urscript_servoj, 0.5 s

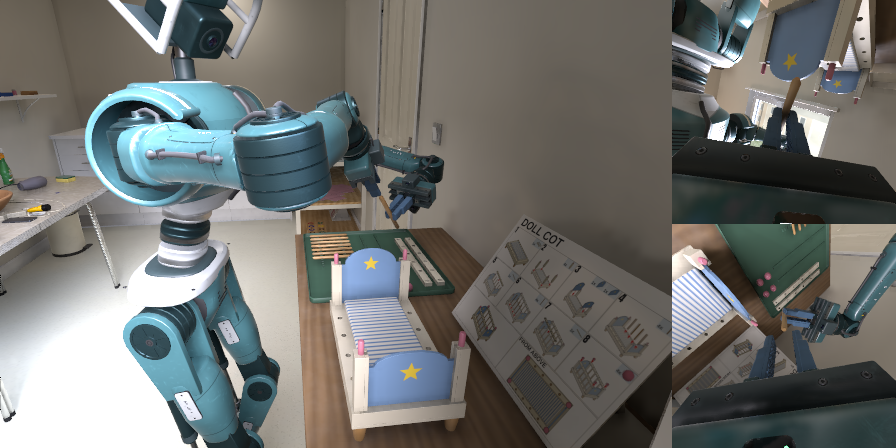R joints 95 42 -86 127 -104 58 -82, 408 -8 1144, 36 56 -75, -1 80 60, 24. L joints 73 31 -83 64 -32 90 -97, 459 69 1055, -55 -76 -34, 81 -58 -3, 8. Torso joints 479. Base. Camera 360 -794 1352, -4 94 -35, 100 4 0
servoj([1.6590, 0.7327, -1.4949, 2.2249, -1.8199, 1.0054, -1.4339]) # right
rq_move(199) # right
servoj([1.2714, 0.5393, -1.4534, 1.1114, -0.5670, 1.5751, -1.6922]) # left
rq_move(235) # left
set_torso([0.479])
set_base([0.000, 0.000, 0.0000])

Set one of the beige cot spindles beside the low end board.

servoj([1.5866, 0.6278, -1.5499, 2.1458, -1.9651, 0.9785, -1.3845]) # right
rq_move(255) # left
